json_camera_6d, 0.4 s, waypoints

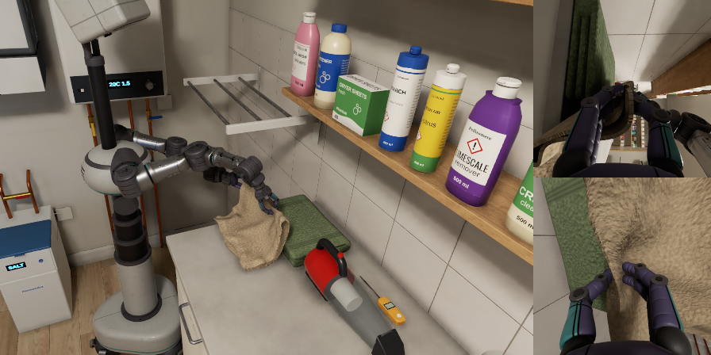R 19 109 1252, 41 80 44, -84 52 -16, 7, tips 0 -13 97, 8 5 96, -8 4 96. L -62 28 1392, 89 31 -34, 5 -80 -60, 2, tips 0 10 98, 8 -4 98, -8 -2 98. Camera 843, 6 -86 -51
{"right": {"position": [0.019, 0.109, 1.252], "rotation": [0.352, 0.305, -0.885, -0.841, 0.518, -0.155], "gripper": 0.007, "thumb": [0.000, -0.013, 0.097], "index": [0.008, 0.005, 0.096], "middle": [-0.008, 0.004, 0.096]}, "left": {"position": [-0.062, 0.028, 1.392], "rotation": [0.461, -0.515, 0.723, 0.048, -0.799, -0.599], "gripper": 0.002, "thumb": [0.000, 0.010, 0.098], "index": [0.008, -0.004, 0.098], "middle": [-0.008, -0.002, 0.098]}}

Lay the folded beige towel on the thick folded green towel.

{"right": {"position": [0.043, 0.113, 1.272], "rotation": [0.260, 0.281, -0.924, -0.782, 0.623, -0.031], "gripper": 0.001, "thumb": [0.000, 0.014, 0.080], "index": [0.008, -0.012, 0.086], "middle": [-0.008, -0.015, 0.085]}, "left": {"position": [-0.046, 0.041, 1.414], "rotation": [0.442, -0.529, 0.724, 0.050, -0.792, -0.609], "gripper": 0.021, "thumb": [0.000, 0.022, 0.097], "index": [0.008, -0.022, 0.097], "middle": [-0.008, -0.021, 0.097]}}
